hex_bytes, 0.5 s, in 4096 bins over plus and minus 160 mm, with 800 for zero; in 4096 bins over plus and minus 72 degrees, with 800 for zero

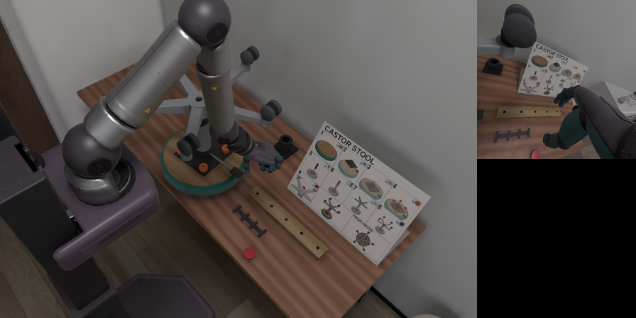R 75 982 773, -1 100 0, 98 1 20, 65, tips 15 7 124, 23 87 125, 6 87 125, -10 40 66, -22 39 60. Base. Camera 1307, 1 77 64, 100 -1 0

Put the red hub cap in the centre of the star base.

4E765DD0C80B7F53F9522800800800800800800800800800800800800800800800800800800
